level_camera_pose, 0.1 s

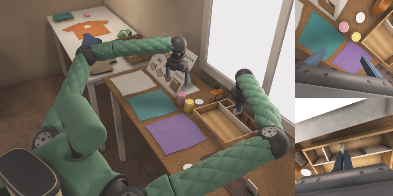R 463 976 1210, 0 100 0, 40 0 -92, 5. L 130 827 1304, 0 100 0, 76 0 -65, 110. Base. Camera 1057, -2 59 81, 100 4 0
R616744553500600500540500408005 L532707576500600500576500435110 B500500500

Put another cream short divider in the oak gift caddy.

R616745552500600500540500408000
